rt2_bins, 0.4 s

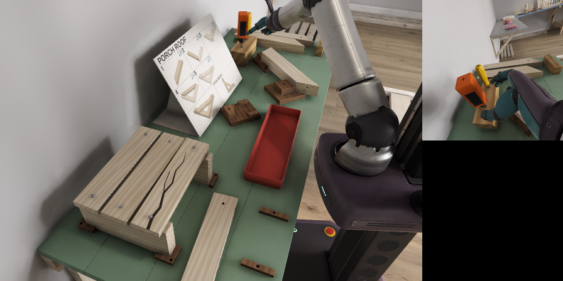R 300 -729 167, 66 -40 -63, -52 -85 0, 70, tips 15 5 125, 24 89 125, 6 89 126, -10 40 66, -21 39 59. Base. Camera 420 599 721, 3 -74 -67, -100 -5 0

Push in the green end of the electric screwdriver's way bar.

0 143 132 115 124 124 49 70 128 128 128 128 128 128 128 128 128 128 128 128 128 128 128 128 128 128
